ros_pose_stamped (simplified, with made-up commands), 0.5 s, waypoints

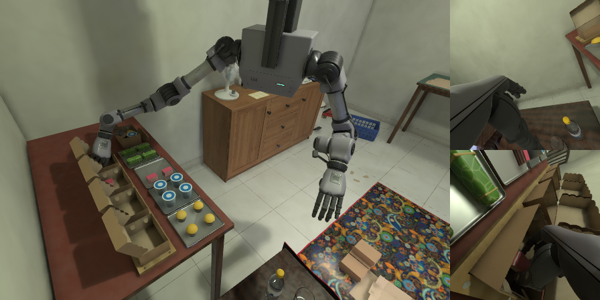R 545 -655 834, 35 -44 -82, 59 79 -17, 18, tips 14 23 125, 22 69 125, 5 43 70, -11 40 63, -27 38 57. L 420 340 956, 18 0 -98, -98 0 -18, 96, tips 15 12 123, 26 -105 124, 5 -106 125, -16 -106 122, -40 -102 103. Base. Camera 1064 248 1583, -74 -33 -59, -44 90 5
right_pose: {position: {x: 0.5455, y: -0.6546, z: 0.8336}, orientation: {x: 0.278, y: 0.914, z: -0.169, w: 0.243}}
right_gripper: {position: 0.0179}
right_thumb: {thumb_x: 0.0144, thumb_y: 0.0235, thumb_z: 0.1246}
right_index: {index_x: 0.0225, index_y: 0.0694, index_z: 0.1253}
right_middle: {middle_x: 0.0050, middle_y: 0.0434, middle_z: 0.0705}
right_ring: {ring_x: -0.0114, ring_y: 0.0401, ring_z: 0.0630}
right_little: {little_x: -0.0271, little_y: 0.0376, little_z: 0.0566}
left_pose: {position: {x: 0.4196, y: 0.3404, z: 0.9565}, orientation: {x: -0.705, y: 0.703, z: -0.062, w: 0.064}}
left_gripper: {position: 0.0960}
left_thumb: {thumb_x: 0.0150, thumb_y: 0.0120, thumb_z: 0.1231}
left_index: {index_x: 0.0259, index_y: -0.1054, index_z: 0.1244}
left_middle: {middle_x: 0.0050, middle_y: -0.1062, middle_z: 0.1253}
left_ring: {ring_x: -0.0161, ring_y: -0.1063, ring_z: 0.1217}
left_little: {little_x: -0.0397, little_y: -0.1020, little_z: 0.1032}
base: {forward: 0.0000, left: 0.0000, turn_left: 0.000}

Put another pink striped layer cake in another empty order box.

right_pose: {position: {x: 0.5454, y: -0.6529, z: 0.8408}, orientation: {x: 0.221, y: 0.901, z: -0.275, w: 0.253}}
right_gripper: {position: 0.0186}
right_thumb: {thumb_x: 0.0154, thumb_y: 0.0238, thumb_z: 0.1246}
right_index: {index_x: 0.0225, index_y: 0.0703, index_z: 0.1253}
right_middle: {middle_x: 0.0050, middle_y: 0.0433, middle_z: 0.0742}
right_ring: {ring_x: -0.0114, ring_y: 0.0401, ring_z: 0.0655}
right_little: {little_x: -0.0271, little_y: 0.0376, little_z: 0.0592}
